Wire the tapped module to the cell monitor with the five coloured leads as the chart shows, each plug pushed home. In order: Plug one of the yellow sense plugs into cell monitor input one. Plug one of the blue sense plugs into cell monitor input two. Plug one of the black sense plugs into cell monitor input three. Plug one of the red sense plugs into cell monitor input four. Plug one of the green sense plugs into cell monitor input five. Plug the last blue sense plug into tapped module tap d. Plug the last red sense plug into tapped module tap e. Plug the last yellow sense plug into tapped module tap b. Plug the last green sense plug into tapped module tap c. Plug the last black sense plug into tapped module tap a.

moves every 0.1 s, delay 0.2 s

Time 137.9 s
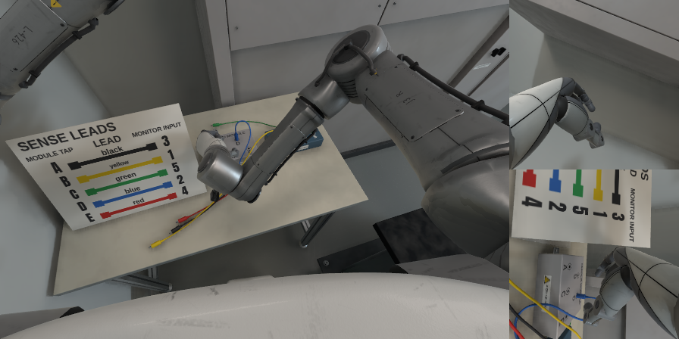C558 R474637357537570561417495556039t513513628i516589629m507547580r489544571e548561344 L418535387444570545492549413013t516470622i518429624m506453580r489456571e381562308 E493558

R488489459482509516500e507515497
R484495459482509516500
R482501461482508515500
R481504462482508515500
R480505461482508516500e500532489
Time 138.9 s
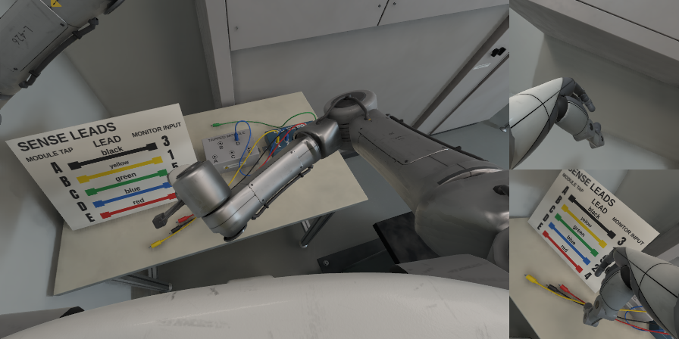C558 R453636310493599492443503582039t513513628i516589629m507547580r489544571e551586335 L418535387444570545492549413013t516470622i518429624m506453580r489456571e381562308 E493558

R482525481482508516500
R484531489484507515500e519536472
R488535496487506513500e518531473
R492534499491505509500e514525477
R496528500495503506500e509517482
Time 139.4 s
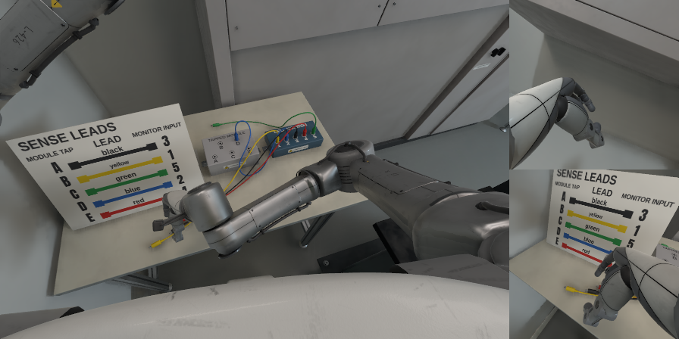C558 R442649298464586464453516587039t513513628i516589629m507547580r489544571e556609321 L418535387444570545492549413013t516470622i518429624m506453580r489456571e381562308 E493558

R499521500498501503500
R501513500
R502506500
hold
hold
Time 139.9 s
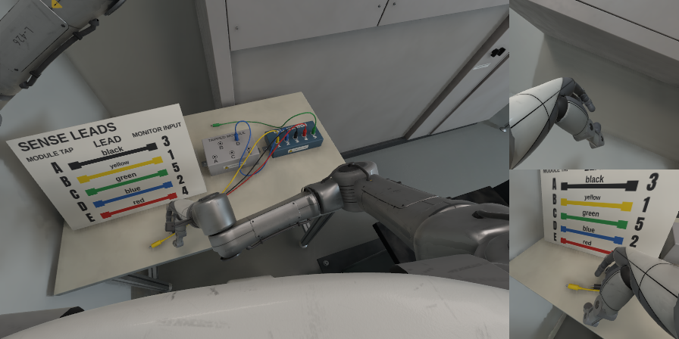C558 R439661298456580459455519587039t513513628i516589629m507547580r489544571e560617313 L418536387444570545492549413013t516470622i518429624m506453580r489456571e381562308 E493558

hold
hold
R500503499
R500507498
R499511498
R499513498
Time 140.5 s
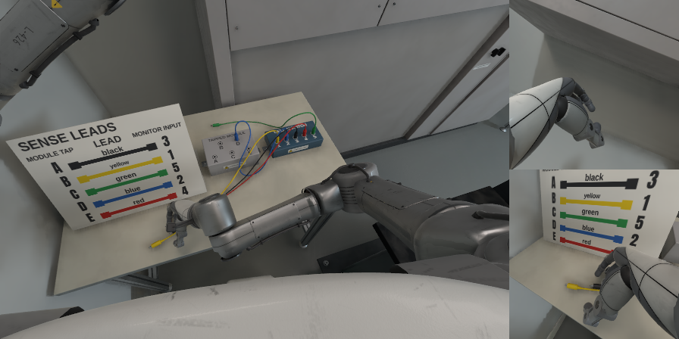C558 R439662298456580460455519587039t513513628i516589629m507547580r489544571e560618312 L418536387444570545492549413013t516470622i518429624m506453580r489456571e381562308 E493558

R501511498
R503508497
R506504494e505502498
R509502492e507501498
R511500490e509502497
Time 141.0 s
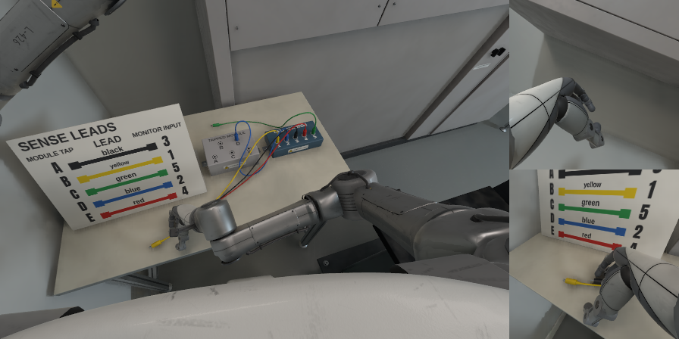C558 R439668297456580460455519587039t513513628i516589629m507547580r489544571e561621309 L418536387444570545492549413013t516470622i518429624m506453580r489456571e381562308 E493558

R511499490e509502497
R511499490e509502497
R510499490e508502497
R508497492e506500499
R506494495e504498501
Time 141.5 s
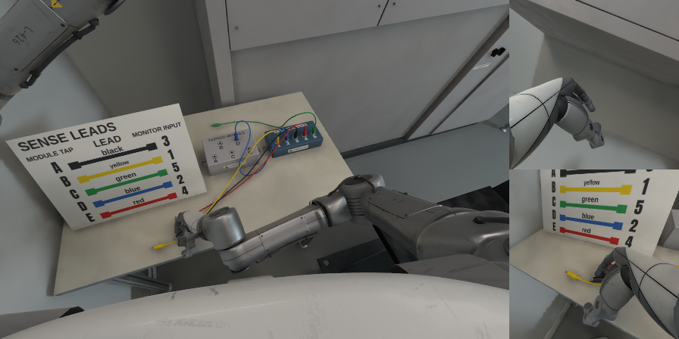C558 R444668293456580460455519587039t513513628i516589629m507547580r489544571e565622307 L418535387444570545492549413013t516470622i518429624m506453580r489456571e381562308 E493558

R503493497e501498503
R500493499e499498504
Re499498503
hold
R501499499
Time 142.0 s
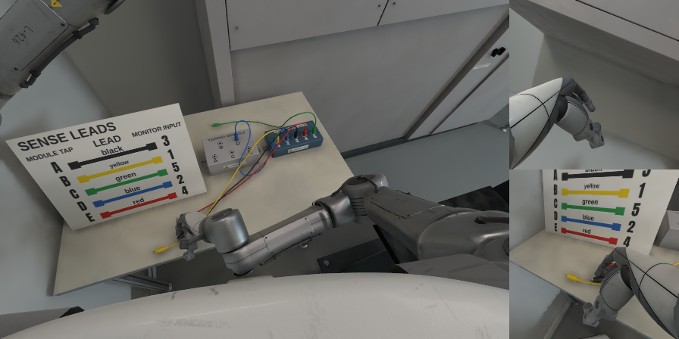C558 R446665291456580460455519587039t513513628i516589629m507547580r489544571e567622307 L418535387444570545492549413013t516470622i518429624m506453580r489456571e381562309 E493558

hold
hold
R501496499t500501499i500499499
R502492500t501504495i500496496
R502492504501500501500t502508494i500493494
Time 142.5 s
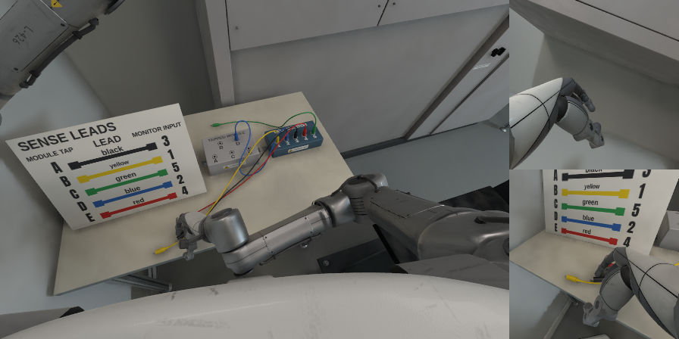C558 R446665291456580460455519587039t513513628i516589629m507547580r489544571e567622307 L418535387444570545492549413013t516470622i518429624m506453580r489456571e381562308 E493558

R502494508502500501500t502509496i501491496
R502498511502500501500t501508498i501490498
R503501513503500502500i501495500e505495505
R503502513503500502500t501504500i501495500
R503501513503500502500t500503500i500496500
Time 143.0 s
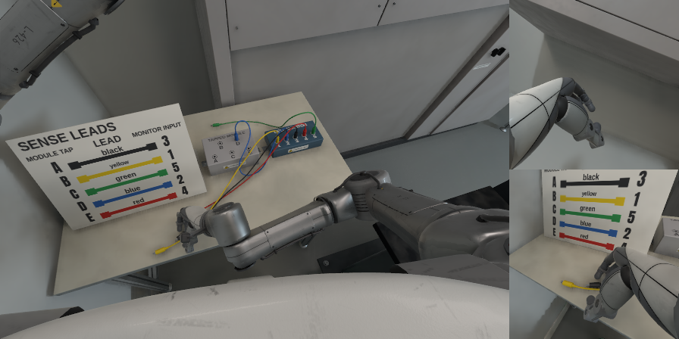C558 R447663295455581462454516588021t515524622i517576623m507547580r489544571e568620308 L418535387444570545492549413013t516470622i518429624m506453580r489456571e381562308 E493558

R502501514503501502500t500499500i500498500
R502502513503500502500t500504499i501491498m500500499r500500499
R503502513504500502500t500501500i500499500m499500500r500500501
R503501514t500501500i500499500
R503501514503500501500t500502501i499504501e504495504
